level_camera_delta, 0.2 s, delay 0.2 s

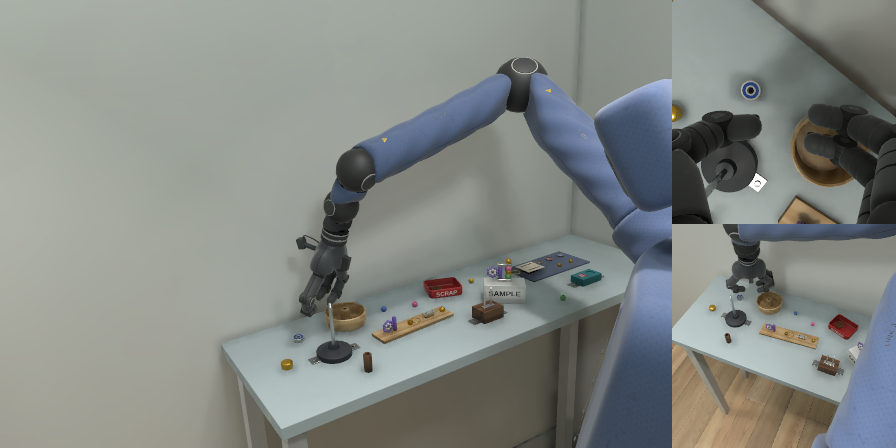R -90 584 1205, -28 95 13, 46 1 89, 40, tips 0 -32 158, 15 31 160, -15 30 160. Camera 1505, -3 30 95, 100 8 0

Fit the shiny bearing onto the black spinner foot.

R448517471491480473500t500500500i500501500m500500500
